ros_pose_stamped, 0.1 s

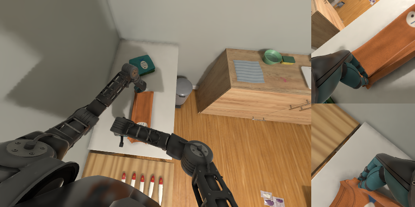R 198 224 52, 16 -40 -90, -34 83 -44, 0, tips 14 39 125, 22 51 126, 4 51 125, -13 47 121. L 497 333 50, -16 38 -91, -35 84 41, 0, tips 15 -39 124, 20 -53 126, 3 -45 124, -12 -47 122. Base. Camera 209 26 834, 32 17 -93, 47 -88 0
right_pose: {position: {x: 0.1985, y: 0.2235, z: 0.0523}, orientation: {x: -0.189, y: 0.956, z: -0.220, w: 0.043}}
right_gripper: {position: 0.0000}
right_thumb: {thumb_x: 0.0143, thumb_y: 0.0388, thumb_z: 0.1252}
right_index: {index_x: 0.0224, index_y: 0.0509, index_z: 0.1259}
right_middle: {middle_x: 0.0035, middle_y: 0.0509, middle_z: 0.1254}
right_ring: {ring_x: -0.0129, ring_y: 0.0471, ring_z: 0.1212}
left_pose: {position: {x: 0.4971, y: 0.3334, z: 0.0497}, orientation: {x: 0.190, y: -0.959, z: -0.208, w: 0.043}}
left_gripper: {position: 0.0000}
left_thumb: {thumb_x: 0.0153, thumb_y: -0.0388, thumb_z: 0.1245}
left_index: {index_x: 0.0202, index_y: -0.0529, index_z: 0.1259}
left_middle: {middle_x: 0.0028, middle_y: -0.0450, middle_z: 0.1242}
left_ring: {ring_x: -0.0122, ring_y: -0.0470, ring_z: 0.1217}
base: {forward: 0.0000, left: 0.0000, turn_left: 0.000}

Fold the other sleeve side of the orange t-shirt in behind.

right_pose: {position: {x: 0.1976, y: 0.2272, z: 0.0486}, orientation: {x: -0.189, y: 0.956, z: -0.219, w: 0.042}}
right_thumb: {thumb_x: 0.0192, thumb_y: 0.0753, thumb_z: 0.1067}
right_index: {index_x: 0.0182, index_y: 0.0294, index_z: 0.1152}
right_middle: {middle_x: 0.0044, middle_y: 0.0412, middle_z: 0.1198}
right_ring: {ring_x: -0.0128, ring_y: 0.0478, ring_z: 0.1211}
left_pose: {position: {x: 0.4993, y: 0.3288, z: 0.0423}, orientation: {x: 0.190, y: -0.957, z: -0.213, w: 0.044}}
left_thumb: {thumb_x: 0.0196, thumb_y: -0.0715, thumb_z: 0.1075}
left_index: {index_x: 0.0192, index_y: -0.0325, index_z: 0.1165}
left_middle: {middle_x: 0.0046, middle_y: -0.0390, middle_z: 0.1197}
left_ring: {ring_x: -0.0122, ring_y: -0.0476, ring_z: 0.1217}
